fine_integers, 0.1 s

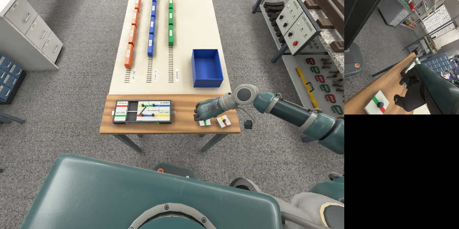R 379 -74 87, 18 20 -96, -52 85 8, 15, tips 15 25 124, 15 68 125, 6 43 74, -10 40 66, -22 39 59. Base. Head 11 66. Camera 111 7 677, 40 8 -91, 19 -98 0
37913,-7424,8662,-7670,27995,2078,1545,1502,2533,12408,1541,6806,12545,587,4349,7400,-973,4036,6614,-2159,3942,5916,0,0,0,1892,11506

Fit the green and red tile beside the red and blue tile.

38555,-10596,6760,-7072,27494,2059,1502,1484,2513,12408,1526,6780,12543,575,4358,7420,-976,4040,6559,-2122,3949,5866,0,0,2,1892,11506
